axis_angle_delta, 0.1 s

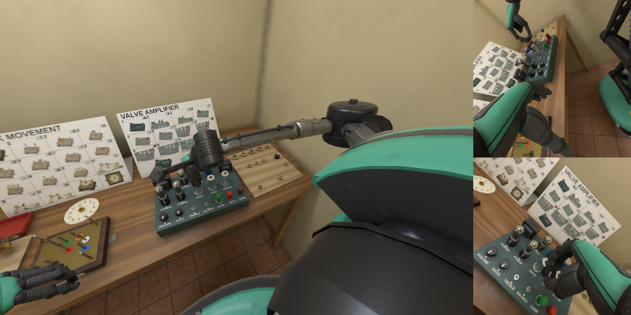R 404 -140 192, 1 0 -100, 100 -3 1, 17, tips 15 32 123, 24 64 125, 5 64 124, -10 43 56, -22 41 51. L 316 243 163, 0 0 -100, -26 97 0, 96, tips 15 12 123, 21 -106 124, 4 -106 125, -13 -107 122, -28 -104 102. Base. Head -37 42. Camera 74 -50 589, 58 -45 -68, -60 -80 1

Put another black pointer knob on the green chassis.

right position: 0.0 3.0 -3.7; rotation: -0.04 0.29 0.96 0.5; gripper: 0.2; thumb: 0.3 2.3 -0.9; index: -0.2 -1.3 -0.4; middle: 0.1 -1.2 -0.5; ring: 0.0 0.0 0.0; little: 0.0 0.0 0.0
left position: 0.0 0.0 0.0; rotation: -0.98 0.20 0.00 0.1
base: 0.0 0.0 0.0
